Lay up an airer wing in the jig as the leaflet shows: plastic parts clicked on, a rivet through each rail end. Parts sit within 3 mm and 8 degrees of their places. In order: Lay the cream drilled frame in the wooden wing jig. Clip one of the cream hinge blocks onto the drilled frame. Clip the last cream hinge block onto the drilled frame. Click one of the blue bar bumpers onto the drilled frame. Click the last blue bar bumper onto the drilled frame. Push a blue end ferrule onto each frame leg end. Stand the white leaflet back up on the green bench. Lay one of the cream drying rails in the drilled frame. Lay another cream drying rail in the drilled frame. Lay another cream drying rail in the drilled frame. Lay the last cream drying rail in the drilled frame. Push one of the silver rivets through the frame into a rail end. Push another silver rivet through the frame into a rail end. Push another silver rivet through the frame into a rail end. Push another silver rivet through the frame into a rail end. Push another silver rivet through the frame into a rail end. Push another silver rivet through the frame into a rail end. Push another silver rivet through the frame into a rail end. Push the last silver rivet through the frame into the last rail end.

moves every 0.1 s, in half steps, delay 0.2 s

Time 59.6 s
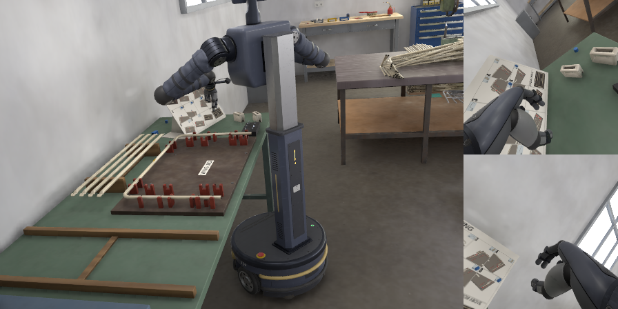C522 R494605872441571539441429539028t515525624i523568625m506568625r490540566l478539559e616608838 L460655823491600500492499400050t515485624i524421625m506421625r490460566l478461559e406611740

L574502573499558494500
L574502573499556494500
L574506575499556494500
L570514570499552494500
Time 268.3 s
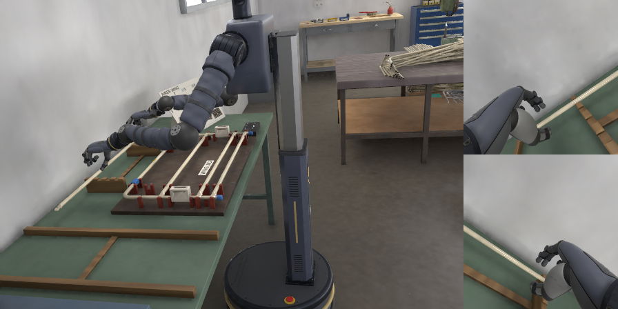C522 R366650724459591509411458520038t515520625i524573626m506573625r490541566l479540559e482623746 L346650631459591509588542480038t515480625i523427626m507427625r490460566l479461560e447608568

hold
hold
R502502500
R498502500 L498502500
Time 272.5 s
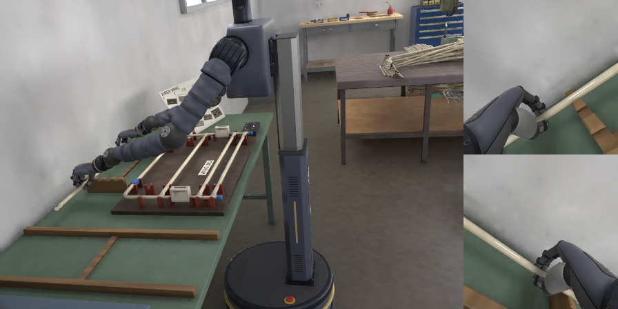C522 R345672729459591509412458519009t515533624i524557626m506558625r490541557l478541552e463618734 L324672636458590509588543481009t515466625i524443626m506442625r491459558l479460552e434615593

R511470501 L511470501r500499499l500499499
R526452504e530514540 L526452504e511492452
R556452509e557526554 L556452509e531500441
R592470514e587538559 L593470516
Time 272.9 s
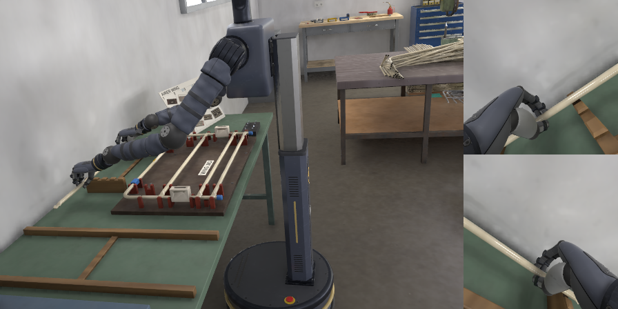C522 R346668729459591509412458520009t515533624i524557626m506558625r490542556l478542551e466620738 L325668636458590509588543481009t515466625i524443626m506442625r490458556l478458551e436614588

R616490521500500500500e607542556 L618488520
R625496521e614534552 L625496523
R625500521e615524548 L625500523
R623502521e614514546 L623502521
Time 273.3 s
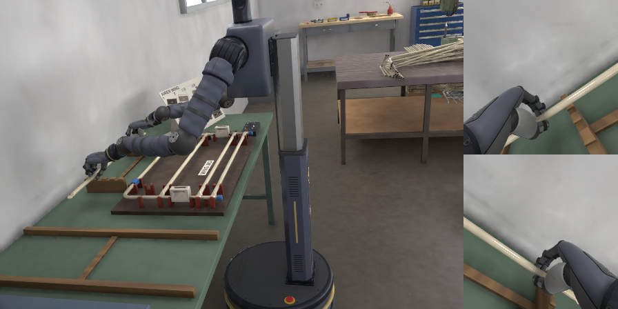C522 R362663732459591509412458520009t515533624i524557626m506558625r490542556l478542551e481626747 L342662639458590509588543481009t515466625i524443626m506441625r490458556l478458551e445617579

R623502521e614504544 L623502521
R623500521e615494540 L623502523
R623500521e616484535 L625502523
R625502521e617474533 L625502523
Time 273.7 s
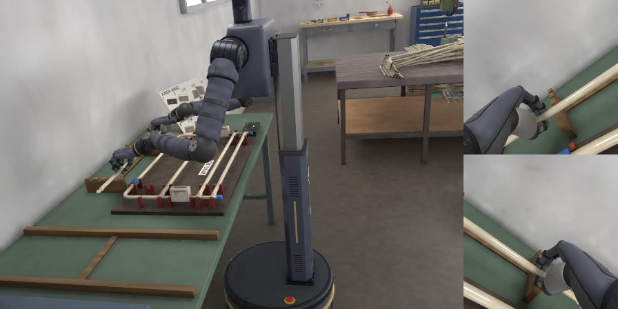C522 R392662736458590509412457520009t515533624i524557626m506558625r490542556l478542551e512629759 L371662644458590509588543481009t515466625i524443626m506441625r490458556l478458551e467624572

R614508519e609470525 L614508521
R595518516e592474512 L597518519
R564524511e564482501 L567526512
R530526505e532494494 L531526507
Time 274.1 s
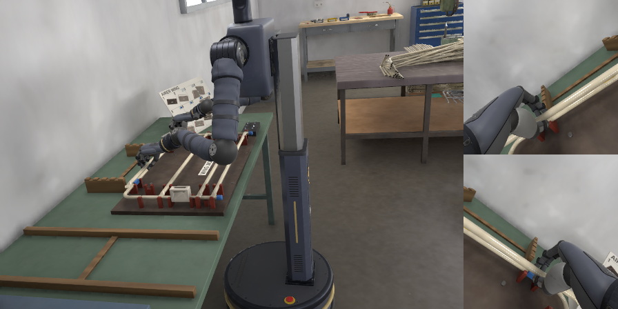C522 R414663740458590509412457520009t515533624i524557626m506558625r490542556l478542551e530625764 L393662648458590509588543481009t515466625i524443626m506441625r490458556l478458551e479625570

R507520502 L507520504501502498500
hold
hold
hold
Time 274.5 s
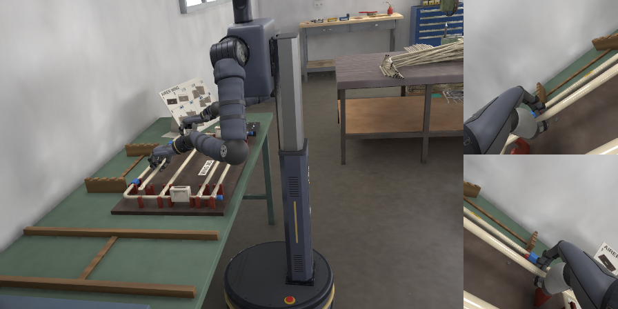C522 R423668742458590509412457520009t515533624i524557626m506558625r490542556l478542551e539623763 L402667649458590509588543481009t515466625i524443626m506442625r490458556l478458551e486627571

hold
R497504495 L499508496
R494510491 L496516491
R496514491 L498520492
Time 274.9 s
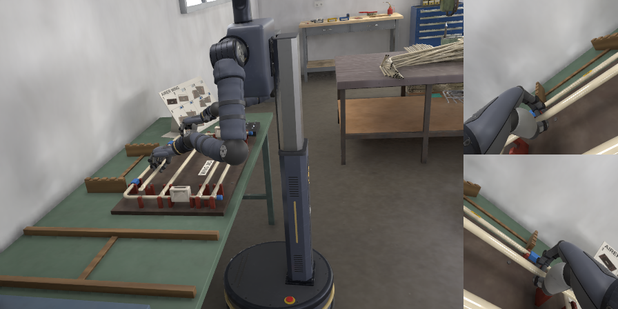C522 R423668742459591509412458520009t515533624i524557626m506558625r490542556l478542551e539623763 L402667649459591510589542481009t515466625i524443626m506442625r490458556l478458551e486626571

R499516494 L501518496
R501510496 L501512498t502487496i498510496r500499500
R501504494 L499504496
R499506494 L499504496
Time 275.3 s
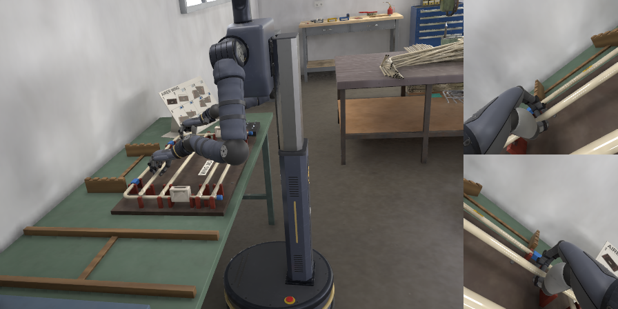C522 R422671740459591509412458520009t515533624i524557626m506558625r490542556l478542551e538624761 L402671648459591510589542481009t515466625i524443626m506442625r490458556l478458551e487626571

R499510496 L501504498
R500512500 L502506501
R502510501t503511497m500497499r500501500 L503508503
R502506501 L503508503
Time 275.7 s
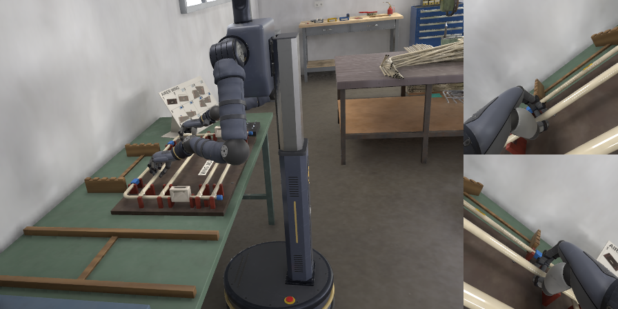C522 R422672740459591510412458520009t515533624i523557626m506558625r490542556l478542551e538625759 L401672647459591510588542481008t515466625i525443626m506442625r490457556l478458551e487626570

R500504500
hold
hold
R502500500t502508498i499494498 Lt502491497i498507498m500503499
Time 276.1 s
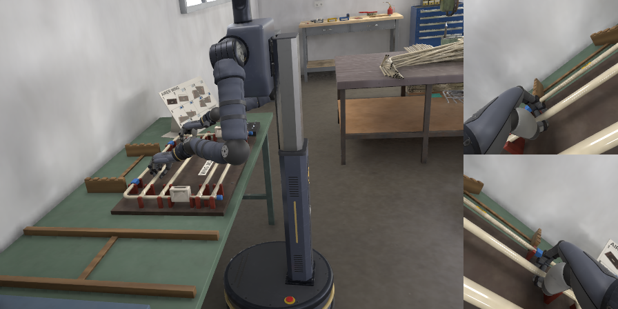C522 R422674740459591509412458520009t515533624i524557626m506558625r490543556l478542551e538626759 L402674647459591510589542481008t515466625i525443626m506442625r490457556l478458551e488627571

Rt501503499i500498499m500499499 Lt501497499i499502499m500501499
Rt500499500i500501500m500501500 Lt500501500i500499500m500499500
Rt500498500i500502500m500502500 L502500500t500502500i500498500m500498500
Rt500497500i499503500m500503500 Lt500503500i500497500m500497500
Rt500496500i500504500m500504500 Lt500504500i500496500m500496500
Rt500491500i500513499m500510500r500499502l501498502 Lt500509500i500487499m500489500r500502503l500502503
Rt500494500i500511499r500498506l500499503 Li500490500m500492501r500503504l500501503
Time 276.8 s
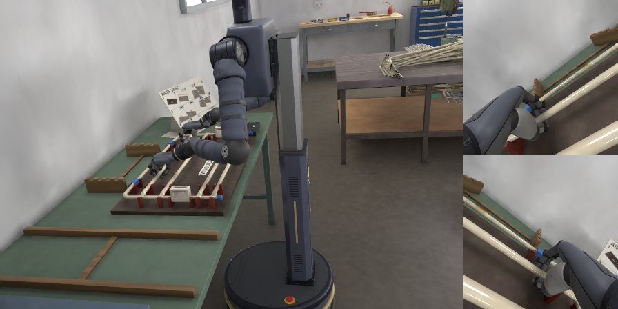C522 R422674740459591509412458520014t515531624i524559626m506560625r490543556l478542551e538626759 L402674648459591510589542481014t515468625i524440626m506439625r490457556l478458551e488627571

Rr500498506l500498506 Lt500505500r500502506l501502506
Ri500502500r500499502 Li499499500l500501504
Rr500500502l500500503 Lr500500502l500500503
Rr500500502l501500502 Lr500500502l500500502
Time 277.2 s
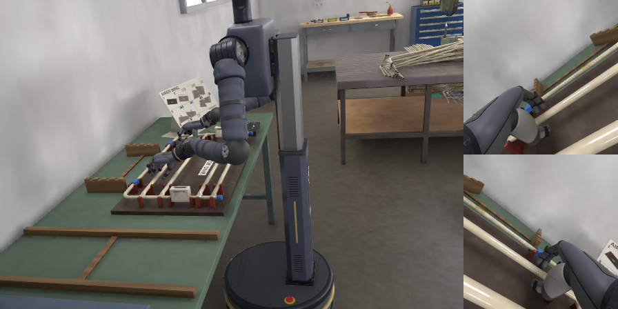C522 R422674740459591509412458520031t515524624i523571625m506570625r490541561l478540555e538626759 L402674647459591510589542481032t515477625i524430626m506430625r490460560l478460554e488627571

Ri500499500r500499503 Lr500500502
Rr500500502 Lr500500502
R502496500r500500502l500500501 L502496500r500500502l501500501
R510476498 L510476498
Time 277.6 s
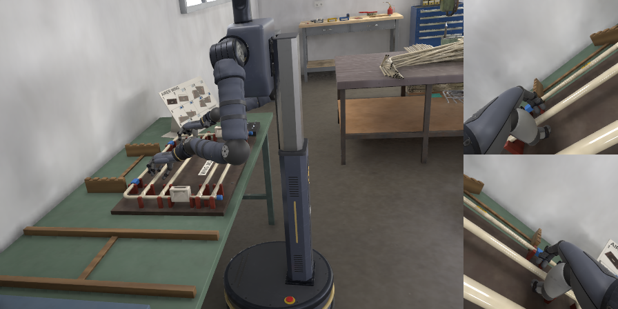C522 R422674740459591509412458520032t515524624i523571625m506570625r490540564l479539559e538626759 L402674647459591510588542481032t515477625i523430626m506430626r490460564l478460558e488627571

R521454495 L521454495
R527442493e519478526 L528442495l500501501
R527444493e516478525 L526446496
R516466496e510486514 L516468496
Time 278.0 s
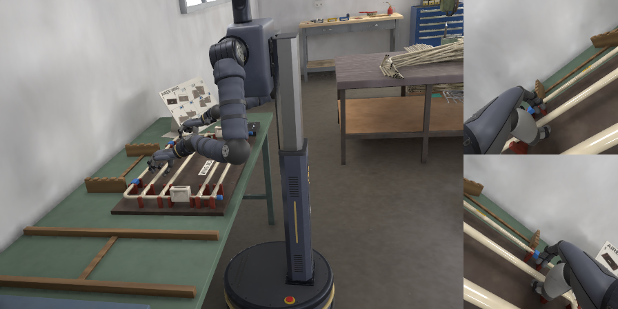C522 R425667739459591509412458520032t515524624i523570625m506570625r490540566l479539560e541623762 L405667647459591510588542481032t515477625i523430626m506430626r490460566l479460559e489625568

R504490499 L504488499
R498500500
hold
hold
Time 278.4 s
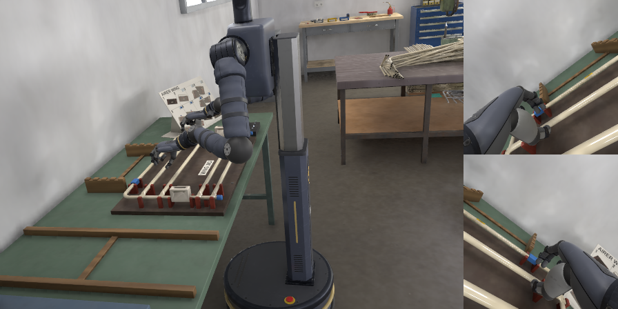C522 R428661739459591509412458520032t515524624i523570625m506570625r490540566l479539560e543621764 L408661646459591510588542481032t515477625i523430626m506430626r490460566l479461560e490624566

hold
R502498500
L500502500
hold
